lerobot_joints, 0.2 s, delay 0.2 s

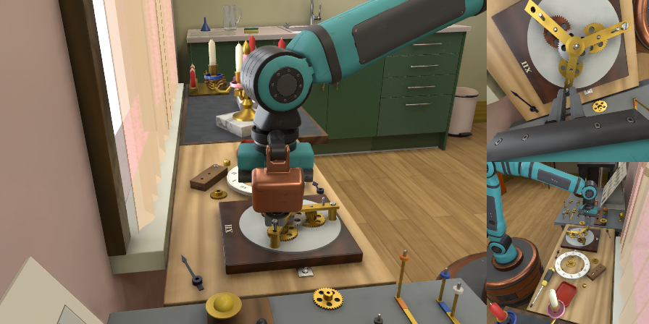R joints -30 10 101 0 69 -73, 651 342 78, 0 0 -100, -98 -22 0, 9. Camera 548 897 417, 24 -89 -39, -97 -25 -3
{"j1.pos": -30.1, "j2.pos": 10.2, "j3.pos": 100.6, "j4.pos": 0.0, "j5.pos": 69.0, "j6.pos": -72.7, "grip.pos": 8}

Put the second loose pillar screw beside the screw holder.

{"j1.pos": -27.0, "j2.pos": 10.2, "j3.pos": 97.6, "j4.pos": 0.0, "j5.pos": 72.0, "j6.pos": -72.9, "grip.pos": 0}
